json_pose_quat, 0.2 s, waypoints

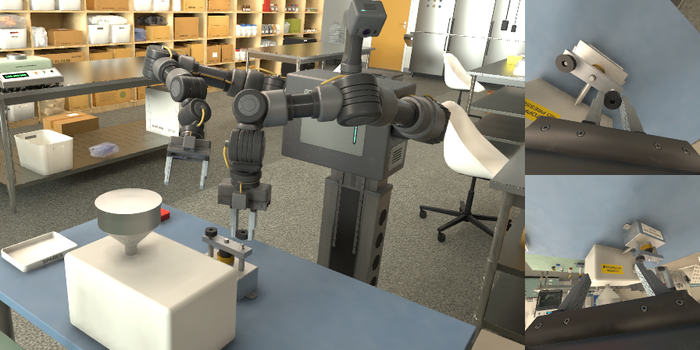R 560 -192 1043, 61 41 -68, -62 78 -8, 80. L 620 49 998, 0 -1 -100, -37 93 0, 28. Base. Camera 1436 659 1516, -77 -53 -34, -58 81 5
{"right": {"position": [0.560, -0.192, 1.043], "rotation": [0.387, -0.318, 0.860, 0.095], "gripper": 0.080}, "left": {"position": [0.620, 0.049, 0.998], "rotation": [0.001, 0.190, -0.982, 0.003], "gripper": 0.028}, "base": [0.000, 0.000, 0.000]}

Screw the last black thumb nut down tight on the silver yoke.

{"left": {"position": [0.620, 0.049, 0.992], "rotation": [-0.003, 0.195, -0.981, 0.001], "gripper": 0.020}}
